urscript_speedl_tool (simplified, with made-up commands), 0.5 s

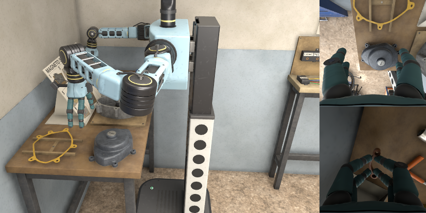R -429 614 1631, -18 98 -7, 91 20 37, 2, tips 19 -8 130, 19 10 130, -19 8 131, -19 -10 131. L -277 501 869, 0 100 0, 6 0 100, 112, tips 19 66 131, 19 -66 131, -19 -66 131, -19 66 131. Base. Camera 1520, 0 47 88, 100 0 0

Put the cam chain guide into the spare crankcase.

right: speedl(in_tool([0.025, -0.052, 0.012, 0.00, 0.00, 0.00]), a=5)
right: rq_move(255)
right: set_thumb([0.000, 0.000, 0.000])
right: set_index([0.000, 0.000, 0.000])
right: set_middle([0.000, 0.000, 0.000])
right: set_ring([0.000, 0.000, 0.000])
left: speedl(in_tool([0.002, 0.000, 0.001, 0.00, 0.00, 0.00]), a=5)
left: rq_move(0)
left: set_thumb([0.000, 0.000, 0.000])
left: set_index([0.000, 0.000, 0.000])
left: set_middle([0.000, 0.000, 0.000])
left: set_ring([0.000, 0.000, 0.000])
set_base([0.000, 0.000, 0.000])
